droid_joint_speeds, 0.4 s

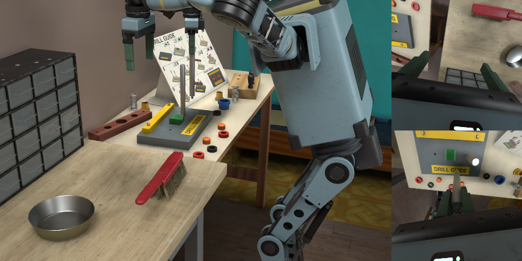R joints 117 19 -79 100 99 -102 -117, 438 -37 315, 0 0 -100, 33 -94 0, 19. L joints 8 122 23 101 122 -91 22, 409 438 404, 0 0 -100, 0 100 0, 110. Torso joints 455. Base. Camera -208 1657 786, 32 -86 -40, -94 -35 0

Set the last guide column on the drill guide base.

[-0.12, -0.60, -0.13, -0.74, -0.24, 0.14, -1.23, 0.88, -0.01, 0.00, 0.00, 0.00, 0.00, 0.01, 0.00, 0.00, 0.003, 0.000, 0.000, 0.000]
